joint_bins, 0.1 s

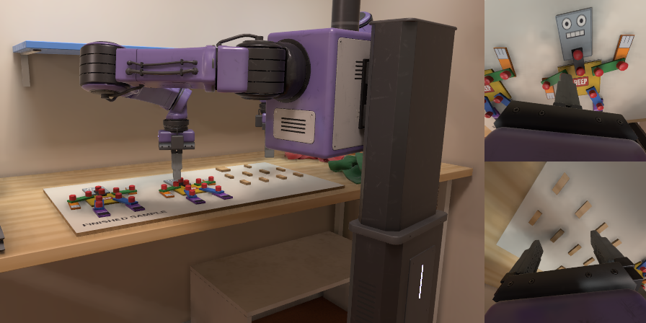R joints 130 37 41 121 -53 -67 38, 419 -160 87, 0 0 -100, -70 71 0, 94. L joints 92 50 76 113 58 93 5, 452 174 52, 0 0 -100, -51 -86 0, 0. Torso joints 717. Base. Camera -518 833 321, 72 -67 -19, -68 -73 1

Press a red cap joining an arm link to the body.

128 128 128 128 128 128 128 254 127 128 128 128 127 127 129 0 128 128 128 128
